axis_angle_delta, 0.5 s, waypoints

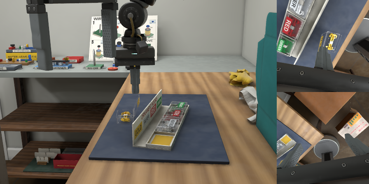R 627 -81 1068, 0 0 -100, 0 -100 0, 110. L 413 290 900, 0 0 -100, -75 -66 0, 0. Camera 987 -378 1138, -62 74 -27, 77 64 -2

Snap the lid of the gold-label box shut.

right position: 0.0 0.0 0.0
left position: 2.0 1.7 -2.6; rotation: 0.35 0.55 0.76 0.1
